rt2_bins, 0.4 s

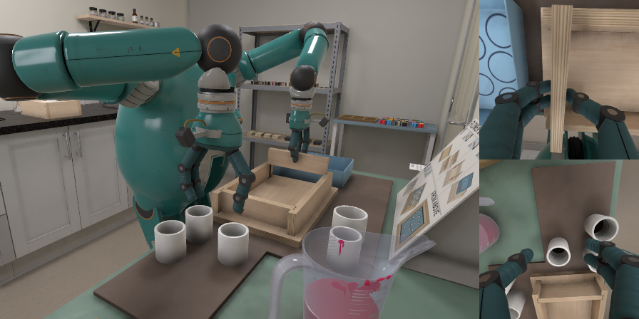R 375 -396 1008, -1 0 -100, -100 4 1, 71, tips 0 -45 145, 12 43 146, -12 43 146. L 366 76 967, 0 5 -100, -4 -100 -5, 11, tips 0 14 144, 12 -14 146, -12 -14 146. Base. Camera 631 -789 1214, -46 84 -28, 87 48 3

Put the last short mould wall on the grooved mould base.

0 128 128 128 128 128 128 111 128 128 128 128 128 128 128 128 128 128 128 125 128 126 128 255 128 128 128 128 128 128 128 128 128 128 128 128
